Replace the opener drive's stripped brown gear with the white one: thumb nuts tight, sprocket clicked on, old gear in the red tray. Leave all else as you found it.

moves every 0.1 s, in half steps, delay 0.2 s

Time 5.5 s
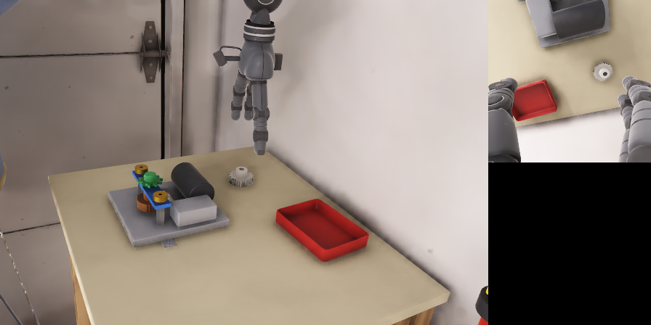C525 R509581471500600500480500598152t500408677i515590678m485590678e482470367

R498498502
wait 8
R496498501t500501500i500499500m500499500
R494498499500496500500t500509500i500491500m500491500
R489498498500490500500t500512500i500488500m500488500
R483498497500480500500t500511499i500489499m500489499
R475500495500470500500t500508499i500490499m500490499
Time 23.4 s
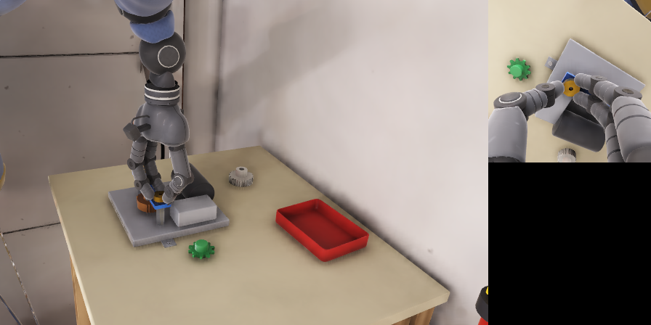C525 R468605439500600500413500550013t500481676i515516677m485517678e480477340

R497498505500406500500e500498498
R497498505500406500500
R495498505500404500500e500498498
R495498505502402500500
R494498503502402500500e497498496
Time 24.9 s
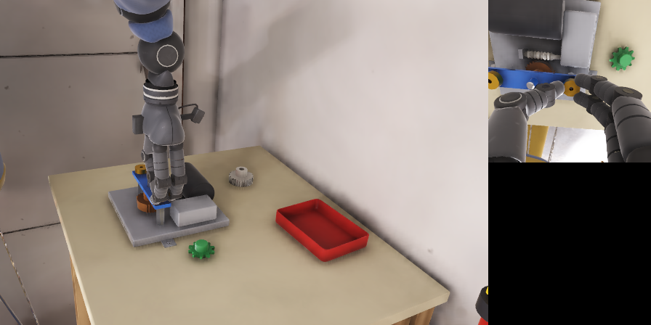C525 R468605440500600500559500419013t500481676i515516677m485517678e477473342

R496498501500408500500e497498494
R496498501502406500500t500517493m500486495
R496498501502422500500t500508497i500494498m500493498e497500494
R498498500500446500500t500499500i500501500m500499500
R498498502500472498500t500498500i500501500m500501500
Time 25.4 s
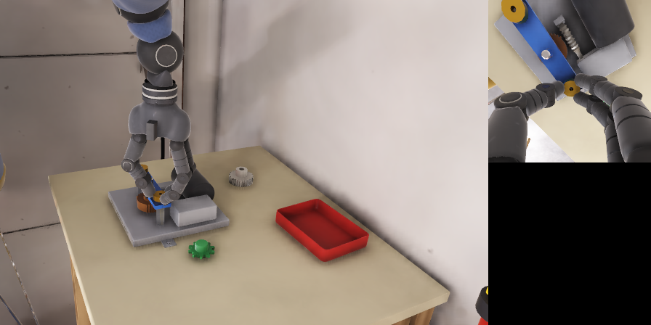C525 R467605440500600500600500493013t500481676i515516677m485517678e476472341

R498500502500490498500t500497500i500502500m500503500
R496500503500498500500t500497500i500504500m500504500
hold
R498498500t500499500m500502500
R498496500500512500500
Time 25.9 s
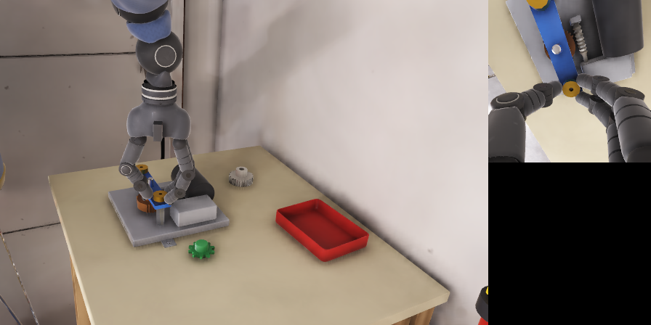C525 R467605440500600500599500512021t500477676i515520678m485521678e476471342

R498496502500528500500i500501500m500502500
R498496502500552500500t500499500i500502500e501504496
R498496502500578500500
R496496503498592500500e503506495
R498498502498596500500
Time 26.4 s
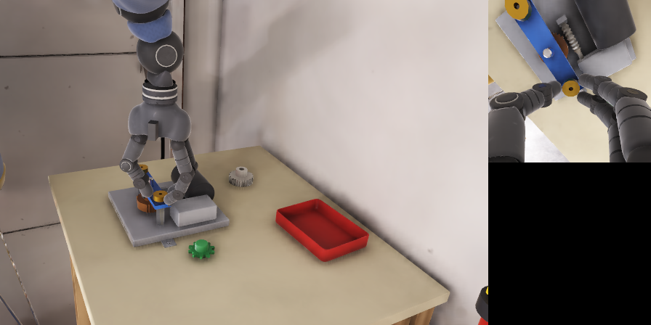C525 R467605440500600500598500482025t500476676i515523678m485523678e476472342

R499498504500596498500t500499500e503508495
R498498502500594500500
R498498502500596500500e503508493
R500498502498598500500
R498498502498596500500e504508497
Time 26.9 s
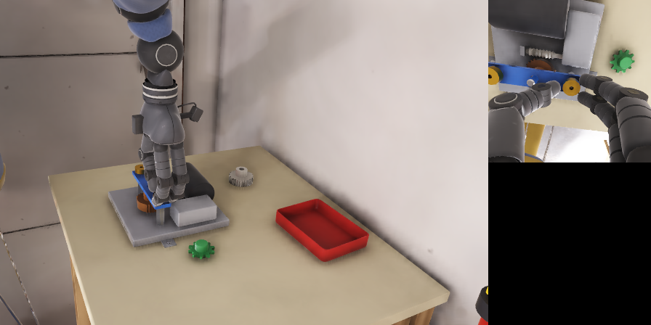C525 R467605440500600500548501412027t500474676i515524678m485524678e477473341

R498498502500596500500
R500498500500596500500e502508491
R500498500500596500500
R498498502498596500500
R498498500498596500500e501508496
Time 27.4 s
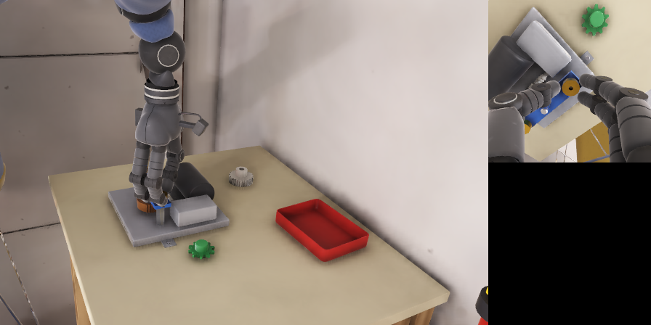C525 R468605440500600500460500408027t500474676i515524678m485524678e478475341

R498498500500596498500
R498496500500596498500e501508492
R498496500500596500500
R498498500498596502500e503508493
R498500498498596500500
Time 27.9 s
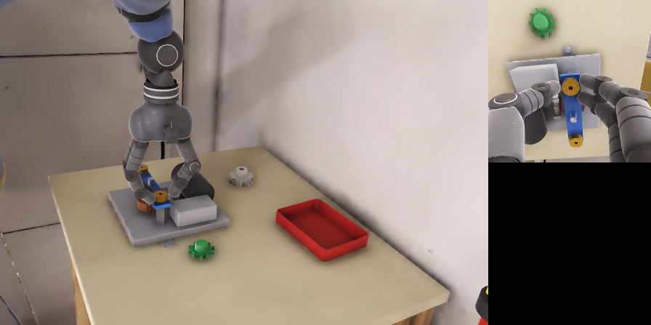C525 R468604440500600500403501474027t500474676i515524678m485524678e479476340

R498498500500596500500e501506494
R496498501500596500500
R496498499500596500500
R496498501500596500500e503510493
R498496500500596500500
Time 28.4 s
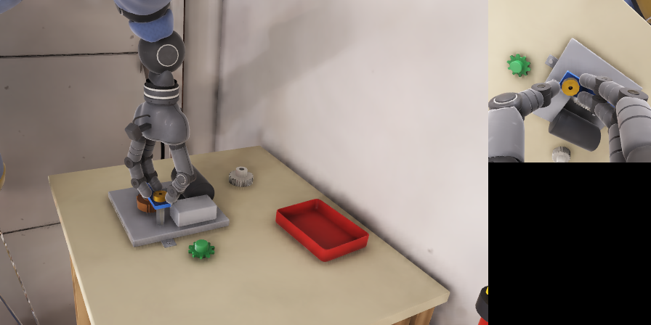C525 R468605440500600500420500560027t500474676i515524678m485524678e479477339

R496496501498596500500e501506496
R496498501498596500500
R496498503500596500500e501506496
R496500503500592500500t500503500i500497500m500495499
R496500501500570500500t500504500i500496500m500494499
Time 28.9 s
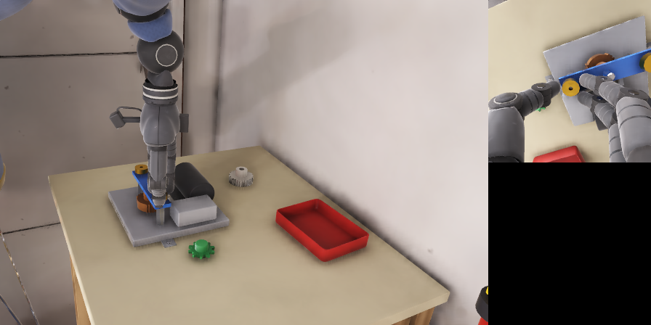C525 R468605439500600500507500600027t500474676i515524678m485524678e480479339

R496500501500544500500t500504500i500496500m500495500
R496500503500520500500t500501500i500496500m500496500
R496498503500506500500t500499500i500496500m500501500
Ri500496500
Rt500501500i500501500m500499500
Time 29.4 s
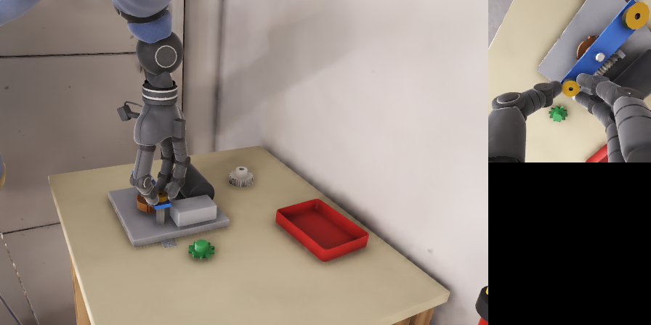C525 R468605439500600500543500590019t500477676i515519678m485519678e481480339

R498498500500496500500t500506498i500497498m500494498
R498498500500482500500t500511496i500493497m500491497e497498496
R498498502500462500500m500491497
R498498502500436500500i500493498
R500498502500416500500e497500496
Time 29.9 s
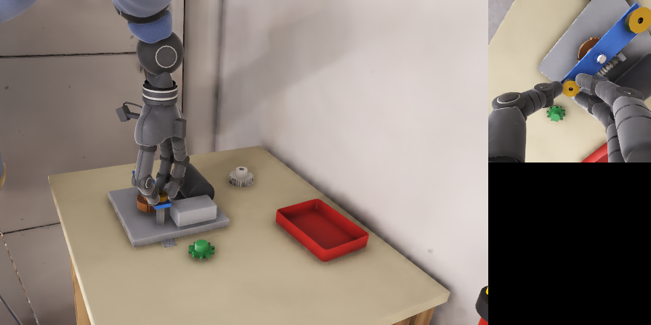C525 R468605439500600500534500594017t500479676i515518677m485519678e481480339

R500498502500406500500t500510497i500493498
R498496502500404498500t500511496i500492497m500491497e497496496
R498496502500404498500t500513496i500491497m500490497
R498498502500402500500e497498496
R498498502500402500500i500491497
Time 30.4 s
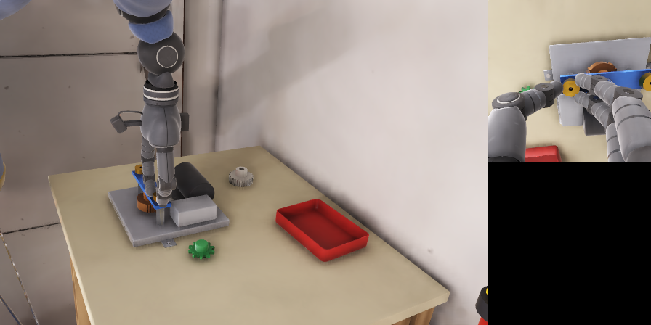C525 R468605439500600500456500590016t500479676i515517677m485518677e480479339

R498496502502404500500t500513495e495498495
R499498504500404500500
R499498504500404500500e500498498
R497498505500402500500
R497498505502404500500e497498496
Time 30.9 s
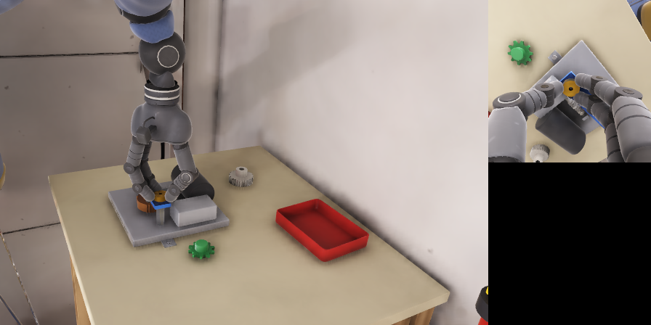C525 R468605440500600500402500521015t500479676i515517677m485517678e479477340

R497498505502404500500
R496496503500404498500
R496496503500404498500e498498498
R496498503500402500500
R496498503500404500500e495496497
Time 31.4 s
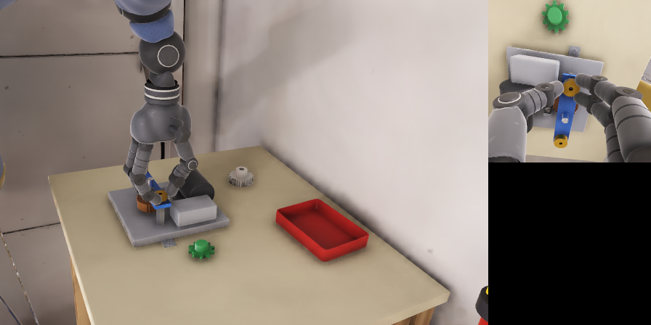C525 R468605440500600500423500436015t500480676i515517678m485517678e479476340

R496498503500404500500
R494496503502404500500e495496495
R496496503502404500500
R496498501500402500500
R496498501500402500500e498498498
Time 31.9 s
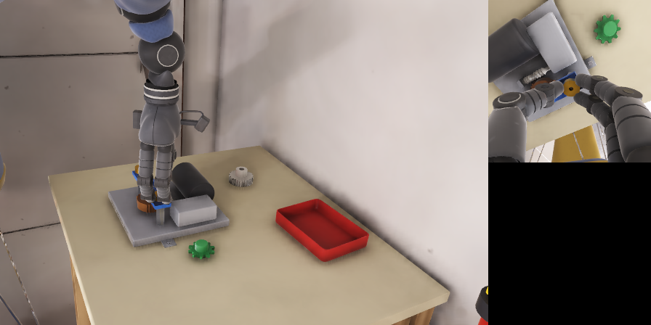C525 R468605440500600500511500401015t500480676i515517678m485517678e478474341

R496496501500404500500
R496496501500404500500e497498494
R496498501500404500500
R496496501502404500500e495498493
R498496500502404500500
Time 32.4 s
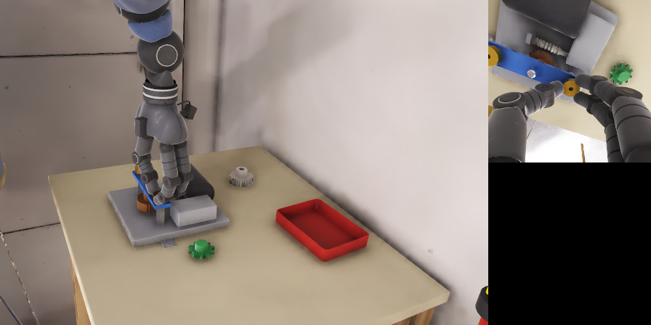C525 R467605440500600500580500441015t500480676i515517678m485517678e477473342

R498498500500416500500t500507498i500494498m500494498
R498498500500442500500t500501500i500499500m500499500e497498496
R498498502500466500500t500499500i500501500m500501500
Rt500498500i500503500m500503500
Rt500497500i500504500m500504500
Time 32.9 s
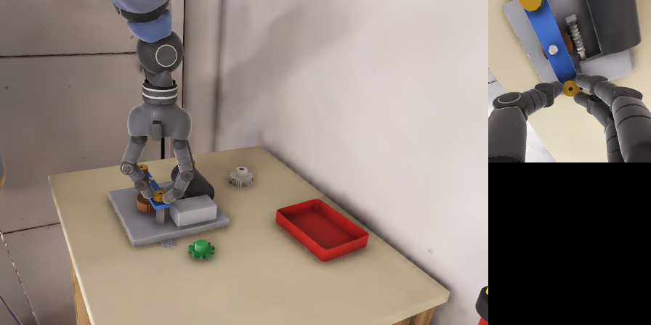C525 R467605440500600500600500508017t500478677i515518678m485518678e476471342

R496498503500500500500
hold
R498496500500508500500t500501500
R498496500500524500500
R498496502500548500500t500501500i500501500m500502500
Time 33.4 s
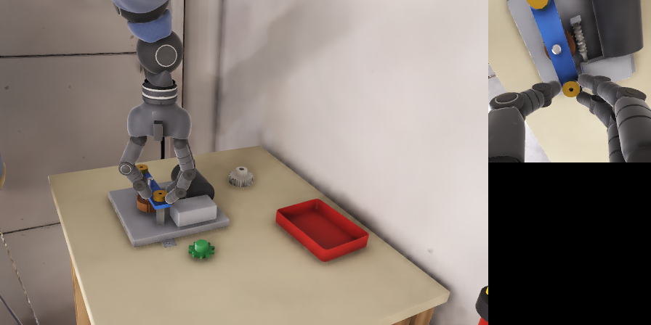C525 R467605440500600500599500511024t500475677i515522678m485522678e476471342

R498496502500574500500t500499500i500502500e502508498
R499496504498590500500
R497498505498594500500e504506497
R498498502500596498500t500499500
R498498502500596498500e503508493
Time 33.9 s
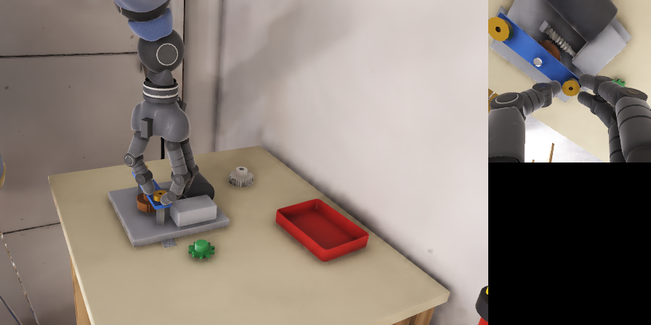C525 R467604440499600500588501452026t500475677i515523678m485524678e477472341

R498498502500596500500
R498498502500596500500e505510493
R500498500498596500500
R500498500498596500500e503508495
R498500502500596500500
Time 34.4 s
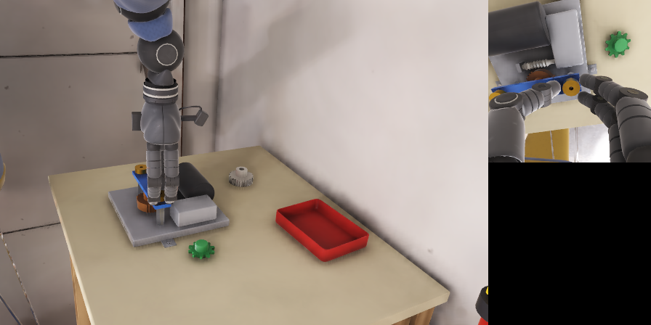C525 R468604440500600500517500401026t500475677i515524678m485524678e477473341

R498498502500596500500e502508491
R498498500500596500500
R498496500500596500500e501508494
R498498500498596500500
R500498500498596500500e503508495
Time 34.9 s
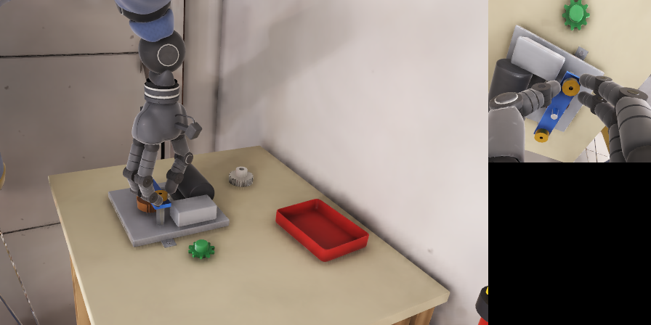C525 R468605440500600501433500426027t500475677i515524678m485524678e478475340

R500498500500596500500
R498498500500596500500e502510489
R496498499498596500500
R496498501498594500500e503506495
R498498500500594500500
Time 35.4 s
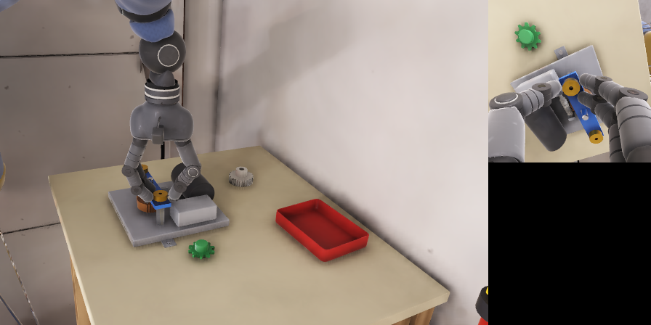C525 R468604440500600500400500507027t500475677i515524678m485524678e479477339

R498498500500596500500e501508492
R496498501500596500500
R496498501498596500500
R496498501498596500500e503508495
R496498501500598500500
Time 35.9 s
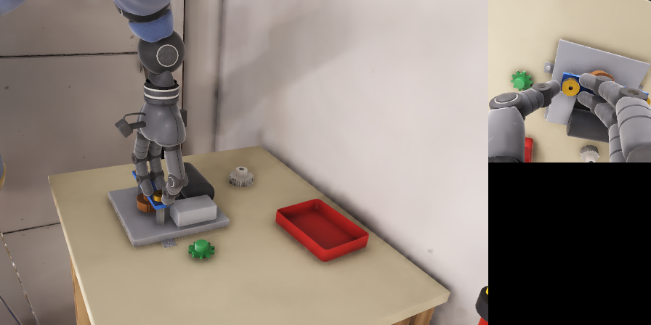C525 R468604439500600500443500582027t500475677i515524678m485524678e479478339

R496498501500596500500e501506494
R496500501500594500500t500502500i500498500m500497500
R496500503498574500500t500505500i500495500m500494500
R496500503498548500500
R496498503500524500500t500505500i500495500m500494500e499502494
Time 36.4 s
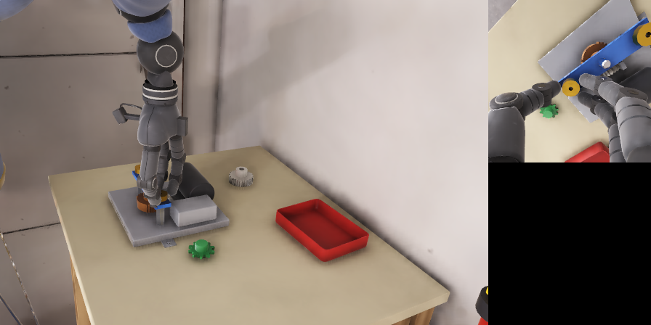C525 R468605439500600500528500596024t500476677i515523678m485523678e480479338

Rt500499500i500499500m500498500
Rt500505498i500497499m500496498
R498500502500500500500t500511495i500493497m500492496
Rt500513495i500491497m500490496
R498498500500486500500t500511496i500493497m500492497
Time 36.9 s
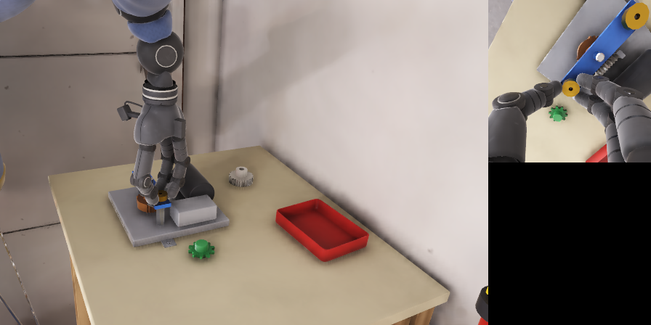C525 R468605439500600500542500591019t500478677i515519678m485519678e480479339

R498496502500468500500t500511496
R498496502500442500500m500492497e497500496
R498496502500418498500t500512496i500492498
R500496502500406498500t500513495i500492497m500491497e497498496
R500496502500404500500t500514495i500491497m500490497
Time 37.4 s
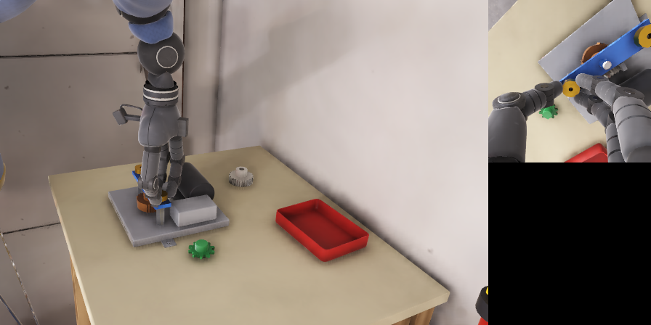C525 R468605439500600500512500599017t500479676i515518677m485518678e480479339

R498496502500404500500e497496496
R498496502500404500500i500491497
R499496504500404500500m500490496e499498496
R499496504502404500500
R499496504502404500500e495496497
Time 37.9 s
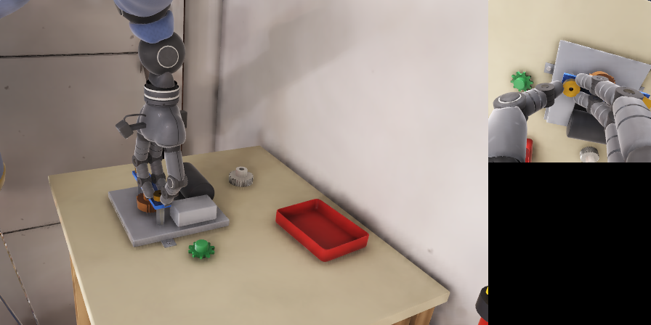C525 R468605439500600500429500571015t500480676i515518677m485517678e480478339

R498496502500404500500
R497496505500404498500
R496496503500404498500e497498496
R496496503500404500500e495494497
R496496503500404500500
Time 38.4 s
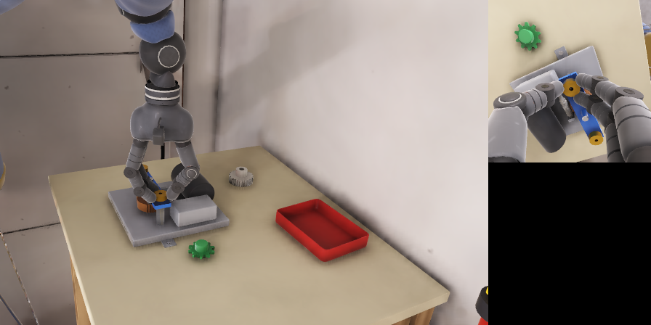C525 R468605440500600500401500488015t500480676i515518678m485517678e480477340

R496496503502402500500e497498494
R496496503502404500500
R496496503500404500500e496496499
R496496503500404500500
R496496501500404500500e497496496
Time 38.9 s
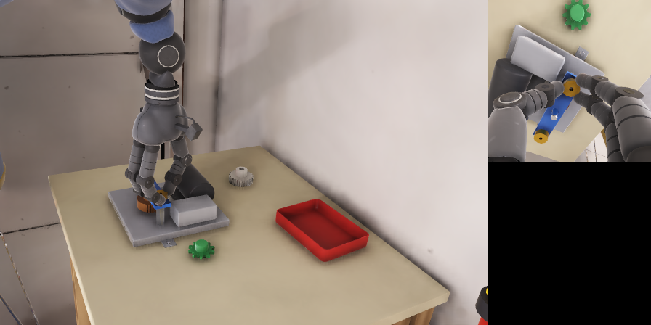C525 R468605440500600500448500415015t500480676i515518678m485517678e479475341

R496496501502404500500
R496496501502404498500e495496495
R496496501500404500500
R496496501500402500500e498498498
R498496500500404500500
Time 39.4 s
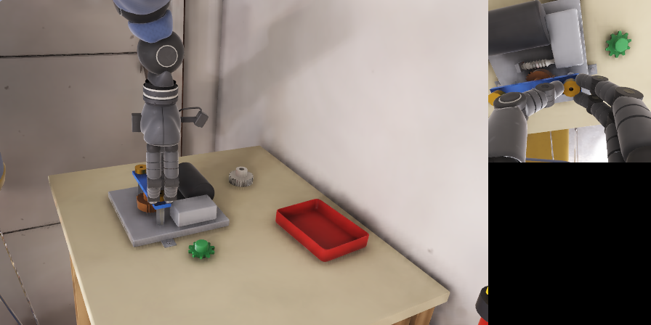C525 R467605440500600500543500410015t500480676i515518678m485517678e478473342

R498496500502404500500e495498495
R498496500500404500500
R498496500500404500500e495498495
R498496500500412500500t500509497i500494498m500494498
R498496500502436500500t500502499i500498499m500498499
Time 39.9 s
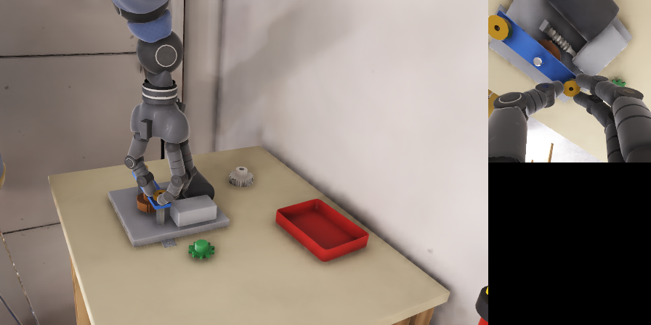C525 R467605440500600500595500469015t500480676i515518677m485517678e477472342

R498496502500462500500t500499500i500501500m500501500
R498496502500482500500t500498500i500502500m500502500
Rt500497500i500503500m500504500
Ri500503500
Rt500498500
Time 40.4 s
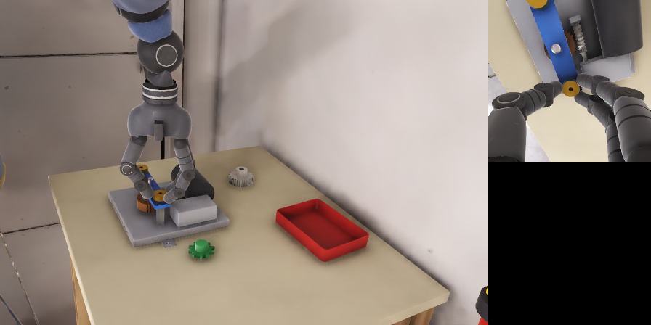C525 R467605440500600500599500512020t500477677i515520678m485519678e476472341

R498498502500506500500i500502500m500503500e498498498
R498498502500522500500
R496496503500542498500
R498496500500568500500i500501500
R498496502498588500500e503506495
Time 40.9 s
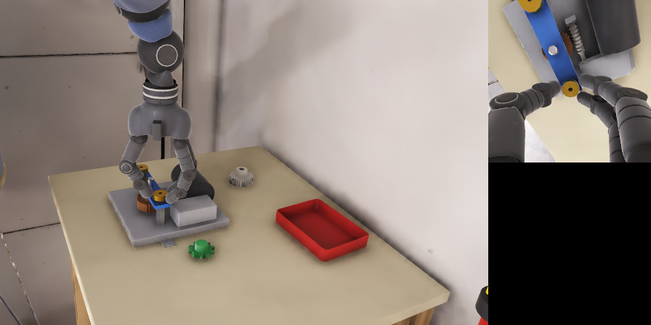C525 R467605440500600500600500501026t500475677i515523678m485523678e476471341

R498498502498594500500
R497498505500594500500e504506497
R498498502500596500500
R500498502500596500500e503508495
R500498502498596500500
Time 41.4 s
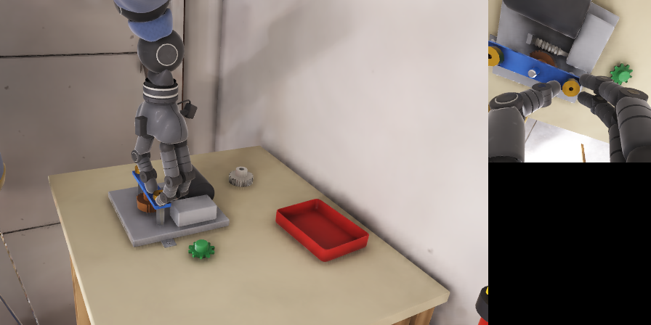C525 R468604440500600500568500427026t500475677i515524678m485524678e477473341

R498498502498596500500
R498498502500598500500e503510493
R498498500500596498500
R498498500500596498500e501508494
R498498502500596500500
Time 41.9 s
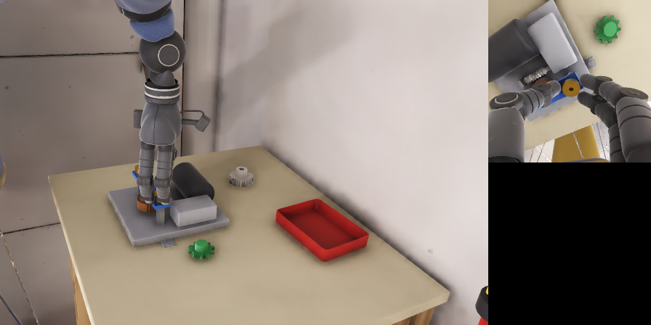C525 R468604440500600500476500403026t500475677i515524678m485524678e478474341

R500496502500596500500e502508491
R500498500498596500500
R498498498498596500500e503508493
R498498500500596500500
R498498500500596500500e502508489
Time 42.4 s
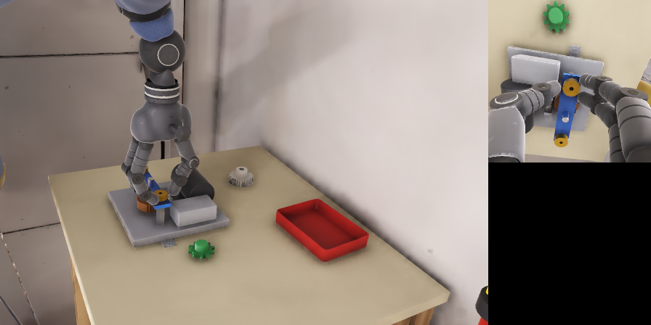C525 R468604440500600500413500451026t500475677i515524678m485524678e479476340

R498500498500596500500
R496498501500598500500e503508493
R496498501500596500500
R498498500498596500500e503506493
R498498500498596502500
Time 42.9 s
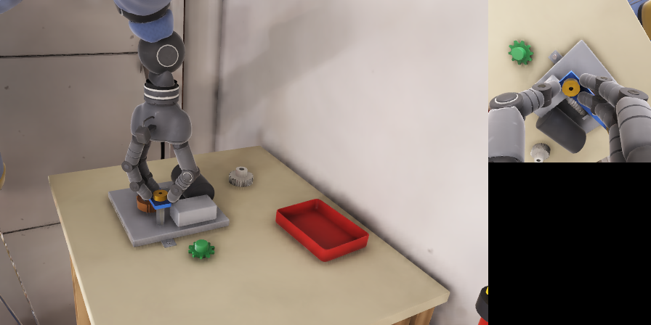C525 R468604440500600500408500538026t500475677i515524678m485524678e479477339

R496496501500596500500e501508492
R496498501500596500500
R496498501500596500500e501506494
R496498501498594500500
R494498501498596500500t500501500
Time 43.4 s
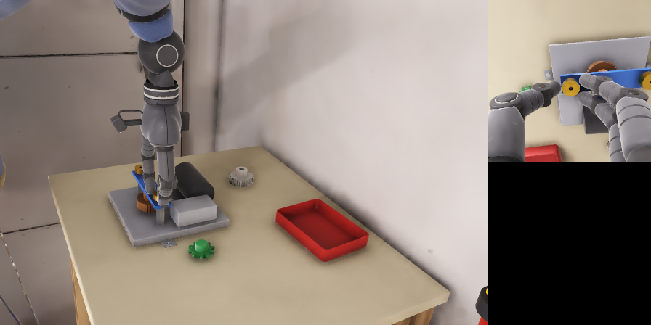C525 R468605439500600500482500598026t500475677i515524678m485524678e480479338

R496500503500580500500t500505500i500496500m500495500e503510493
R498500502500554500500
R496500501500528500500t500505500i500496500
Rt500499500i500496500m500495500
R498498502500502500500i500496500m500495500
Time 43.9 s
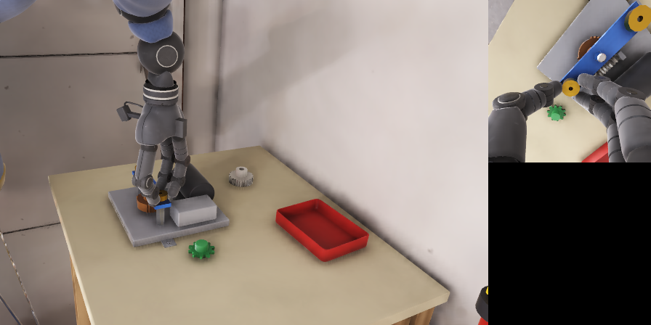C525 R468605439500600500541500591020t500478677i515521678m485520678e480479339

Rt500504498i500499499m500498499
Rt500512496i500496498m500496498
R496498501500488500500t500517494i500492497m500493497
R498498502500472500500t500516494i500491497m500491497
R498498502500448500500i500490497e497498496
